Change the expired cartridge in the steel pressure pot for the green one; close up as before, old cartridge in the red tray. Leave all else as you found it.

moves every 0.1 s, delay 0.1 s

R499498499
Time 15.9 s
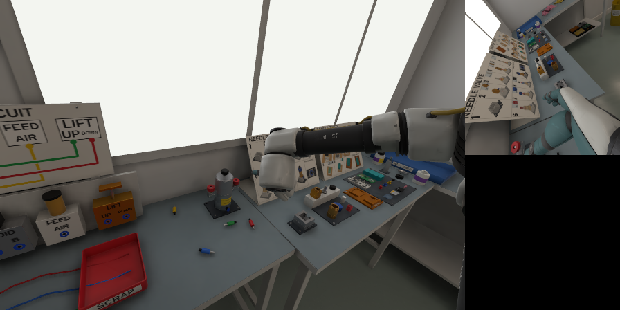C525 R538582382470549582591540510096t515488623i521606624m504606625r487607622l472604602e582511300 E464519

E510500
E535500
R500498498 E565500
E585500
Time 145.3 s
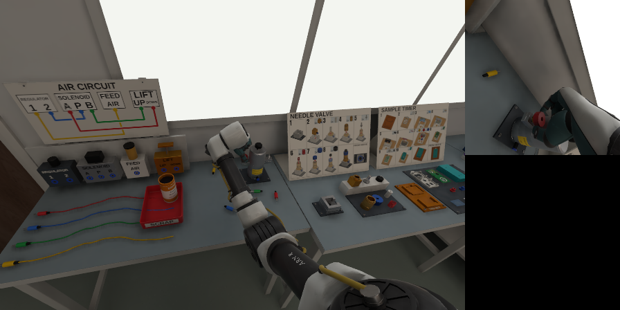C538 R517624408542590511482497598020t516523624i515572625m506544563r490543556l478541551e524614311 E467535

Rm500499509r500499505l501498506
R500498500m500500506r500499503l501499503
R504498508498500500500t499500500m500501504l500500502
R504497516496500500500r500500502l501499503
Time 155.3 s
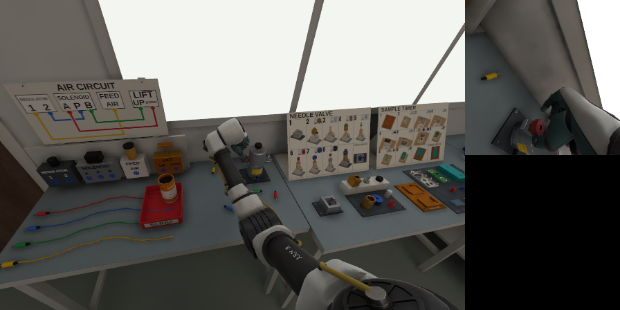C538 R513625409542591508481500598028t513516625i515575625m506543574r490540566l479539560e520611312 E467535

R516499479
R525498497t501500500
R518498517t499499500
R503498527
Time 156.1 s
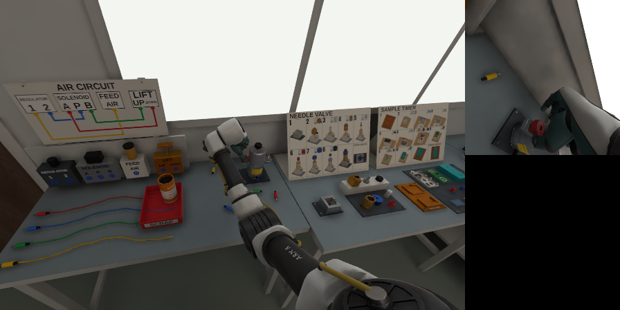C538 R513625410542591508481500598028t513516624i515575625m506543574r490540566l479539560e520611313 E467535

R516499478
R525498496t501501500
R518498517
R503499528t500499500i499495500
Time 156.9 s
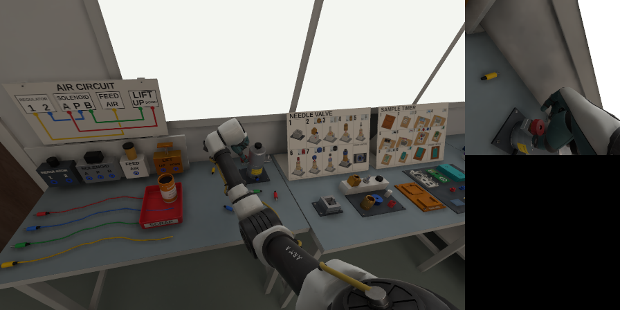C538 R513625409542591508481500598029t513515624i515575625m506543574r490540566l479539560e520611312 E467535

R515498478
R525498497t500501500
R519498517i500498500
R504499528
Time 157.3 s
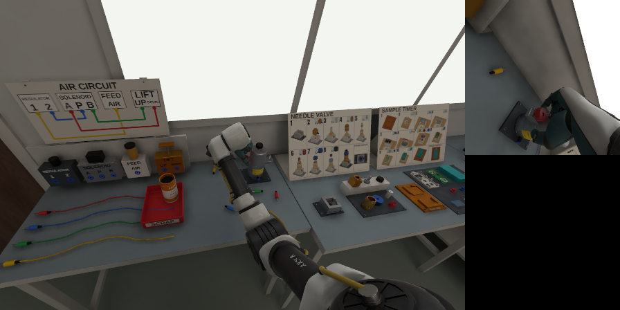C538 R520625408542591508481500598026t515519624i515577626m506543574r490540566l479539560e527614312 E467535

R483498519i500498500
R473498500
R480497480
R495496470t508507500
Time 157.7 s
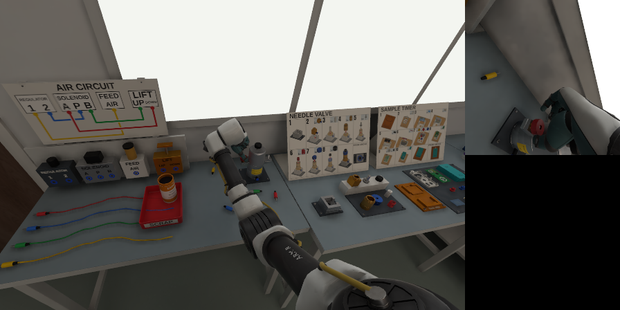C538 R513625409542591508481500598029t512516624i515575626m506543574r490540566l479539560e520611312 E467535

R515498479t504504500
R526498496t501501500
R519498517
R504499528t499499500
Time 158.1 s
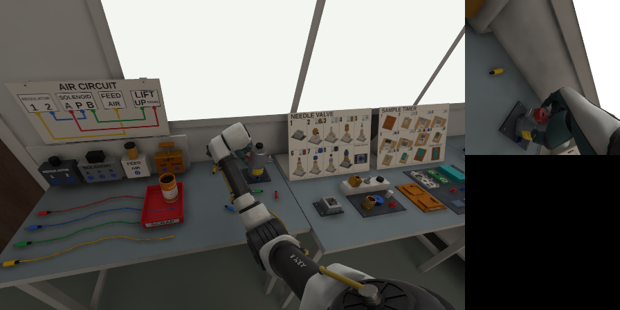C538 R520625408542591508481500598026t516519624i515576626m506543574r490540566l479539560e527614312 E467535

R483498519
R473497500
R480497480
R495496469t507507500
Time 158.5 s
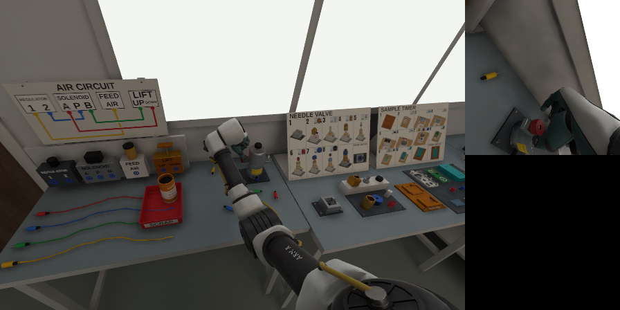C538 R513625410542591508481500598029t513515624i515575626m506543574r490540566l479539560e520611312 E467535

R515498478
R525498496t501501500
R519499509
R507499513
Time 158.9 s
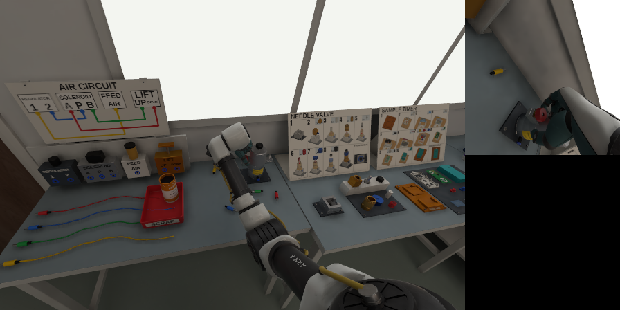C538 R520625406542591508481500598026t516519624i515577626m506543574r490540566l479539560e527614311 E467535

R497497509t499500500
R496497503
hold
hold
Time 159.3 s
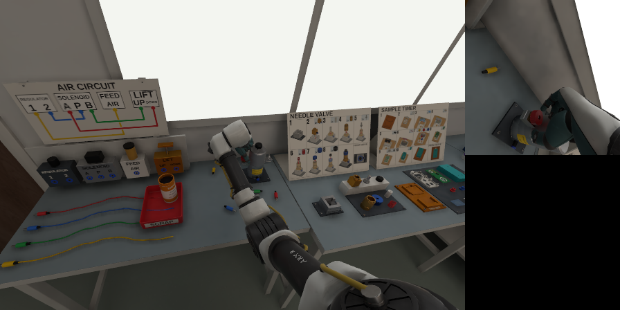C538 R519625409542591508481500598026t515519624i515575626m506543574r490540566l479539560e526612312 E467535

hold
R500487499500499501500
R500475497
R500465488499496504500
R500467477497493506500
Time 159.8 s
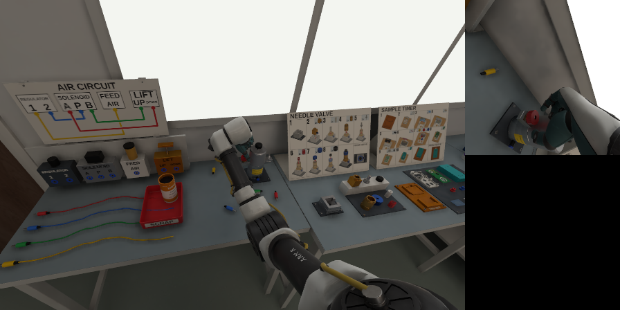C538 R519619408540591508480500598026t515519624i515575626m506543574r490540566l479539560e526611314 E467535

R501481465496490509500
R501501457495489511500
R502517454494488512500
R501525457494488511500
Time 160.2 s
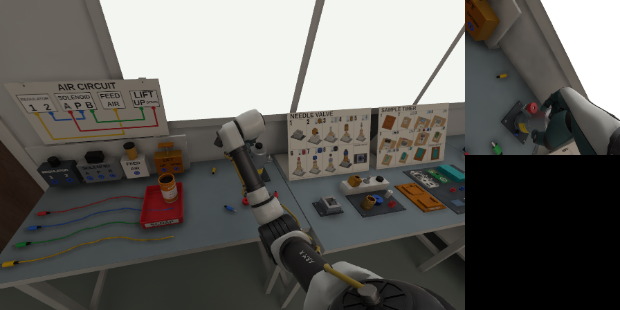C538 R519615394527596508466501594026t515519624i515575626m506543574r490540566l479539560e542617309 E467535

R501531460494488512500
R500534463494488512500
R500536467494489511500
R499537472495490510500
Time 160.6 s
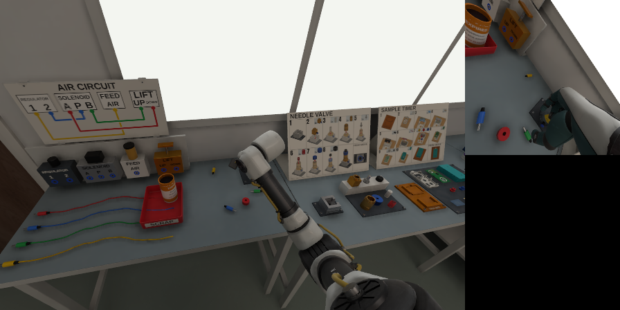C538 R518628379510599504450502587026t515519624i515575626m506543574r490540566l479539560e568618297 E467535

R499532482497493508500
R500526489498495506500
R500515495
hold
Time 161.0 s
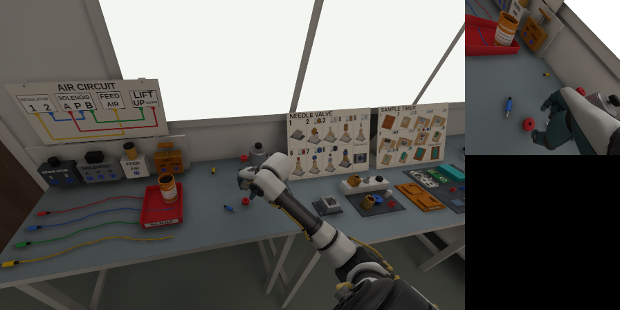C538 R518641372500600501442500581026t515519624i515575626m506543574r490540566l479539560e579615291 E467535

hold
R499499499
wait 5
R499499499
hold
hold
R499498500
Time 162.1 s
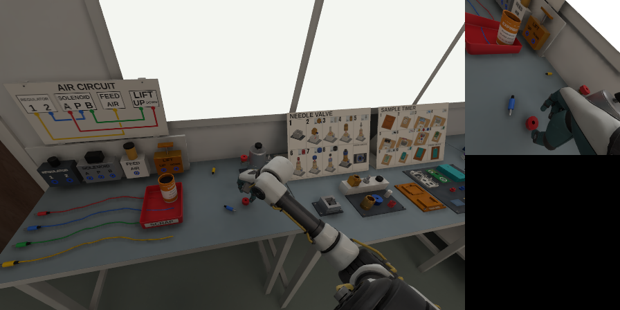C538 R518642372500600500442500581026t515519624i515575626m506543574r490540566l479539560e578616290 E467535

hold
hold
R499503498t500503500i500497500
R499508497500499500500t501509499i501490499m500500498r500500499l500501498
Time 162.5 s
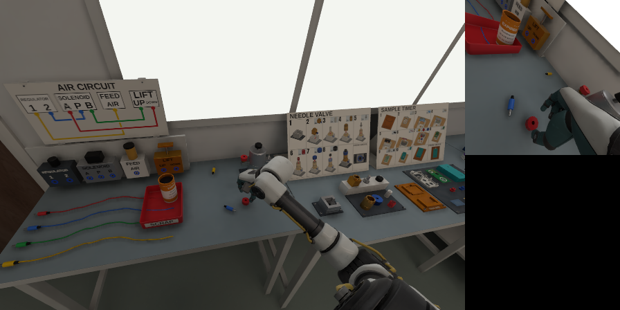C538 R518642372500600500442500581025t515519624i515575626m506543574r490540566l479539560e578616290 E467535

R499512497t500504499i500496499m500501500r499500500l500500499
R500513498t501511498i501489498m500500498r500500498l500500498
R499512499t499497501i499503501m500500501r500500501l500500501
R499509499t500496501
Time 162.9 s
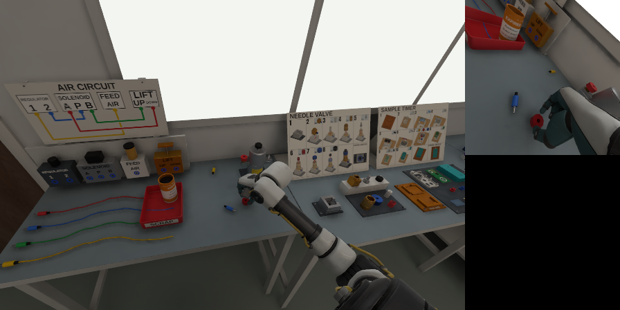C538 R518648371500600500441500581013t515527623i516566625m506543573r490540565l479539558e576619288 E467535

R499506499i499506501
hold
hold
Rt500506500i500494500
hold
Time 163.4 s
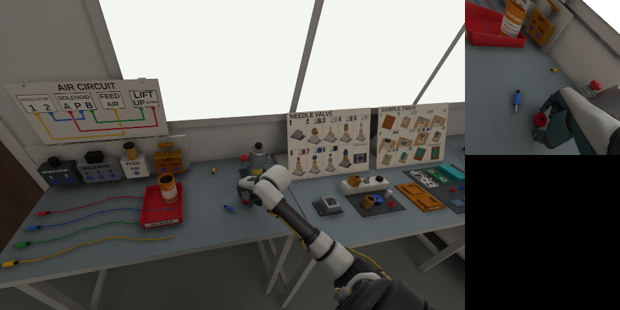C538 R518650371500600500441500581021t515522624i515572626m506543574r490540566l479539560e576620287 E467535

Ri500493500
Rt500504500i500493500
Rt500503499i500494498
Rt501511497i502488496m500500498r500500498l500500498
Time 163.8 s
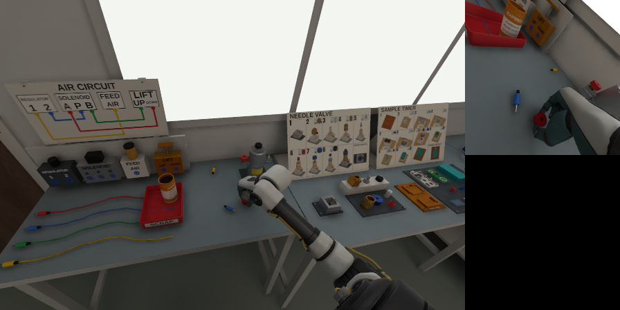C538 R518650371500600500441500581013t515526625i515566626m506543574r490540566l478539560e576620287 E467535

Rt502519494i503482493m500500497r500500497l501500497
Rt502521494i503482494
R500497499t502521494m500500497r500500497l501501497
R500489499i503482494m500500497r500500497
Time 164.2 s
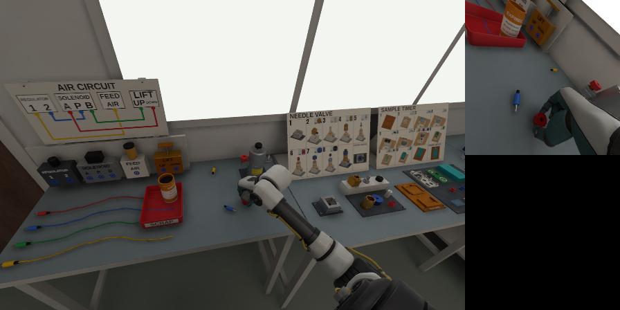C538 R518650371500600500441500581012t515527624i515564625m506543571r490540563l479539557e576619287 E467535

R500479501m500500497l500500498
R503467506m500500497r500500497l500500498
R507459512
R511453518m500500497r500501497l500501498
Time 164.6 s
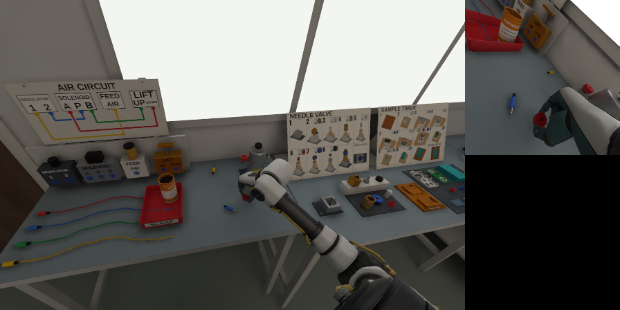C538 R519640373500600500441500581011t515527624i516564625m506544568r490540560l479540554e581612293 E467535

R513452523499499500500
R515453526m500500497r500501498l500501498
R516455528500499500500
R518457530501499500500
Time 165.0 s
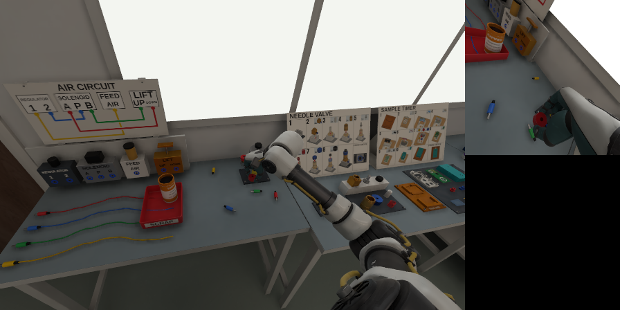C538 R525622383500600499440500580011t515527624i516564625m506544564r490541557l478541552e585598304 E467535

R519459532m500501499r499501499l500501499
R522462535500499500500
R523467537500498500500
R524479540
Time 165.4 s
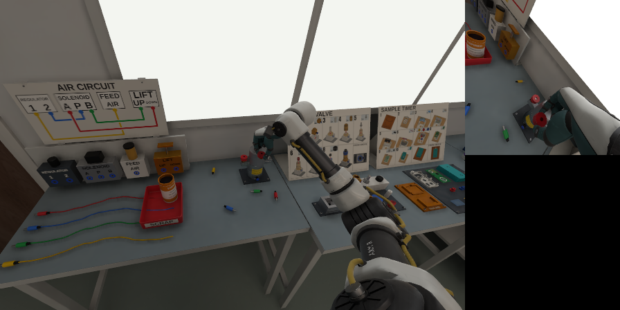C538 R534606397500600499439500579012t515527624i516564625m506545563r490542556l478542551e576592315 E467535

R523494540
R518518530501499499500
R512535519
R507539508
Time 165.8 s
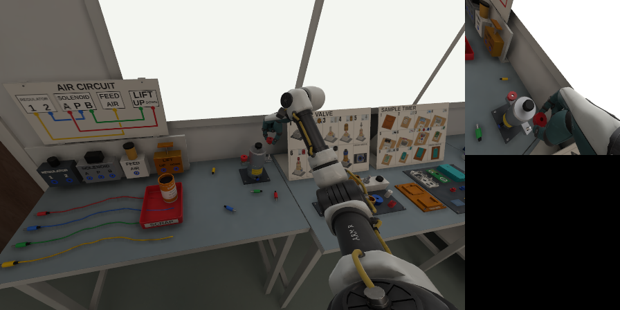C538 R543608412499600499437500578012t515527624i516564625m506545563r490542556l478542551e566591321 E467535

R503532502
R501518499
hold
hold
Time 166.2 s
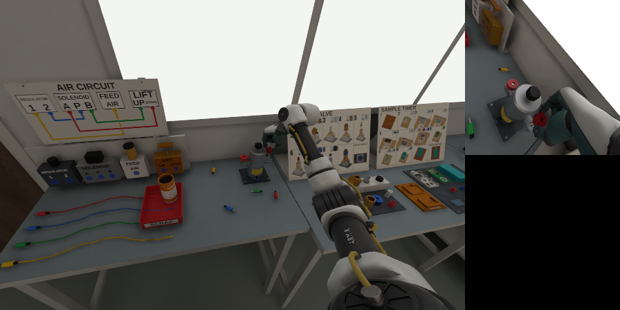C538 R544619414500600500438500578012t515527624i516564625m506545563r490542556l478542551e566594320 E467535

hold
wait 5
R500497497
hold
hold
